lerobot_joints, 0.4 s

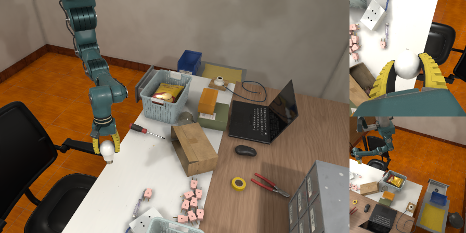R joints -2 -4 73 39 -4 -98 -161, 478 -59 669, 18 -6 -98, -31 -95 0, 53. Torso joints 367. Base. Camera 1181 -146 1439, -67 36 -66, 44 90 4
{"j1.pos": -1.9, "j2.pos": -3.7, "j3.pos": 73.2, "j4.pos": 39.0, "j5.pos": -3.6, "j6.pos": -98.3, "j7.pos": -160.8, "grip.pos": 58, "t1.pos": 366.8, "forward.pos": 0.0, "left.pos": 0.0, "turn_left.pos": 0.0}

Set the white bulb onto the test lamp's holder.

{"j1.pos": -4.7, "j2.pos": -17.4, "j3.pos": 87.0, "j4.pos": 54.9, "j5.pos": -8.5, "j6.pos": -103.7, "j7.pos": -161.3, "grip.pos": 50, "t1.pos": 366.9, "forward.pos": -0.1, "left.pos": 0.1, "turn_left.pos": 0.0}
